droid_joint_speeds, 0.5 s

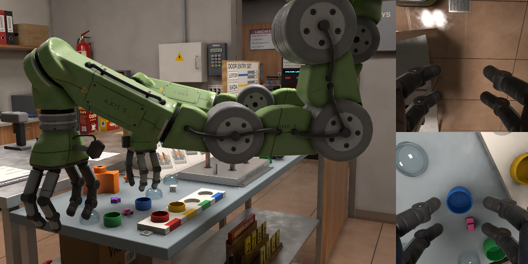R joints -22 21 59 23 133 131 5, 579 7 936, -1 0 -100, -87 50 1, 49, tips 19 -32 146, 18 33 146, -18 33 146, -18 -33 147. L joints 31 -14 91 41 107 162 -14, 443 414 996, 0 0 -100, 1 100 0, 49, tips 18 32 146, 18 -32 146, -18 -32 146, -18 32 146. Torso joints 717. Base. Camera -87 897 1241, 48 -87 -15, -88 -48 -2

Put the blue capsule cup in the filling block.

[0.01, 0.00, -0.02, 0.00, 0.01, -0.02, 0.01, 0.61, 0.000, 0.000, 0.000, 0.000, 0.000, 0.000, 0.000, 0.000, 0.000, 0.000, 0.000, 0.000, 0.00, 0.00, 0.00, 0.00, 0.00, 0.00, 0.00, 0.61, 0.000, 0.000, 0.000, 0.000, 0.000, 0.000, 0.000, 0.000, 0.000, 0.000, 0.000, 0.000, 0.000, 0.000, 0.000, 0.000]
